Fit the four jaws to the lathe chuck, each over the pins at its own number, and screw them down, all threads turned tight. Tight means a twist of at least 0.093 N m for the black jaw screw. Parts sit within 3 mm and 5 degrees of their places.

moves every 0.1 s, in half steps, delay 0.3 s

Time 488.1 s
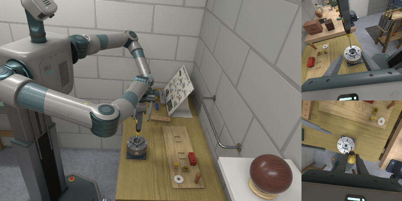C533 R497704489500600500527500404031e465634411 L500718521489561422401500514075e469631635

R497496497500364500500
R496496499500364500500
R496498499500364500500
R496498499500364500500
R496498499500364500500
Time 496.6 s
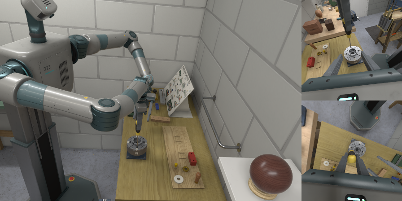C533 R497706490500600500487500599031e465628411 L500718521489561422401500514075e469631635

R497506497500640500500
R497506497500638500500
R497506497500624500500
R497506497500606500500
R497506497500594500500
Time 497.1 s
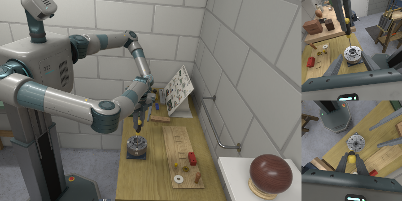C533 R497706490500600500581500559031e465631411 L500718521489561422401500514075e469631635

R497506497500590500500
R495506496500588500500e497524503
R495506496500588500500
R495506496500588500500
R498506496500588500500
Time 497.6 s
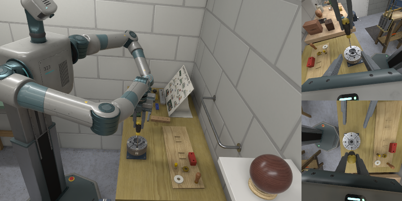C533 R497706490500600500598500480031e465633411 L500718521489561422401500514075e469631635

R497506497499588502500
R495506496499588502500
R495506496500588500500
R495506496500588500500
R495506496500590500500
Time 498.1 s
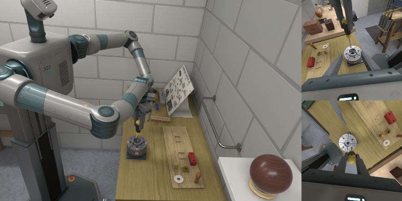C533 R497706490500600500564500423031e464637411 L500718521489561422401500514075e469631635

R495506496500588500500
R495506496500572500500
R498498499500476500500
hold
hold
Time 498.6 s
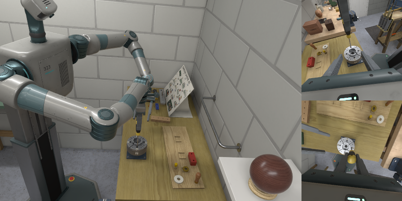C533 R497706490500600500503500400031e464639411 L500718521489561422401500514075e469631635

hold
hold
R496490499
R496480499498490499500
R497468500500452500500
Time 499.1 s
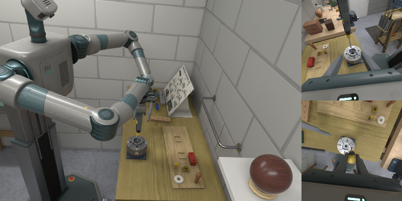C533 R497706490500600500512500401031e464639411 L500718521489561422401500514075e469631635

R497454500500408500500
R497448503500378500500
R496456505498368499500
R501488508500368500500
R511494512500368500500
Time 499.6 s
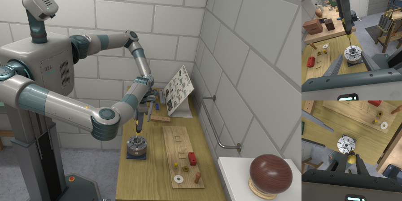C533 R498705490500600500537501407031e464637411 L501718521489561422401500514075e469631635

R518494515502370501500
R519494518500372500500
R516496521500374500500
R515496523501374498500
R518498523501372498500
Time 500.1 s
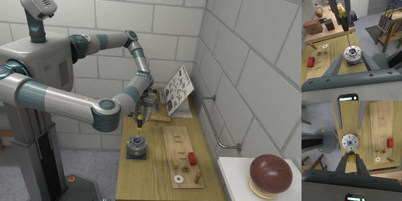C533 R499699492500600500599500484031e466630414 L500718521489561422401500514075e469631635

R518498523501372498500
R516502519500372500500
R513504516498370499500
R509506511498368499500
R505506507500368500500
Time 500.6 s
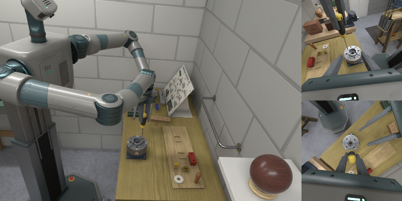C533 R504698498500600501568500574031e467628420 L500718521489561422401500514075e469631635

R502510504500368500500
R499516502500368500500
R498518499500400500500
R497512497500446500500
hold
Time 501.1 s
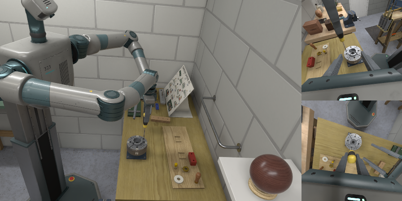C533 R506700500499600500472500596031e468627424 L500718521489561422401500514075e469631635

hold
R497496497500498500500
hold
hold
R496500499501502498500
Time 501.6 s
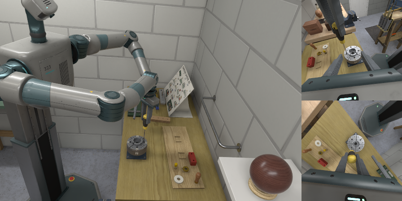C533 R507703500499600500434500575031e468628425 L500718521489561422401500514075e469631635

R496502499
R497508497501502498500
R498510499501510498500
R497508500498548499500
R497504500500590500500
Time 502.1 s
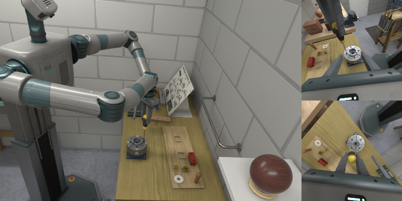C533 R507704500500600500433500575031e468628425 L500718521489561422401500514075e469631635

R497502500500620500500e499518507
R496502499500630500500
R496502499500634500500
R497502497500634500500
R497502497500634500500
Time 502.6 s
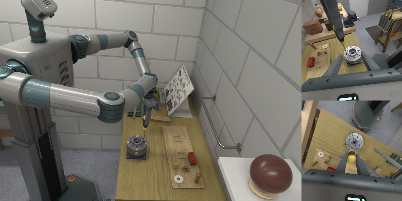C533 R507705501500600500473500596031e468630425 L500718521489561422401500514075e469631635

R497502497500634500500
R497502497500634500500
R497502497500634500500
R497502497500634500500e498522506
R497502497500634500500
